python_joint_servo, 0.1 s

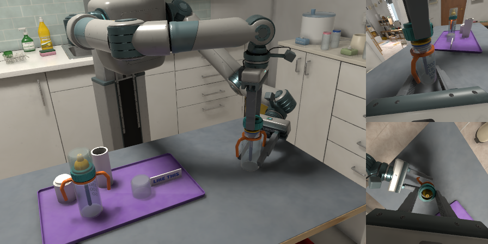R joints 94 13 -90 64 -87 92 -153, 735 -59 159, 0 0 -100, 41 -91 0, 57. L joints 46 14 -40 70 91 -59 119, 735 -60 32, 16 -90 -41, -98 -18 0, 57. Torso joints 687. Base. Camera 1229 -753 563, -68 59 -43, 67 74 -4
right.servo_j([1.633, 0.223, -1.577, 1.119, -1.519, 1.600, -2.664])
right.gripper.move(0.057)
left.servo_j([0.803, 0.252, -0.705, 1.215, 1.593, -1.024, 2.078])
left.gripper.move(0.057)
torso.move(0.687)
base.move(0.000, 0.000, 0.000)

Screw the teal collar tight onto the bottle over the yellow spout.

right.servo_j([1.633, 0.227, -1.576, 1.126, -1.519, 1.600, -2.660])
right.gripper.move(0.053)
left.gripper.move(0.053)
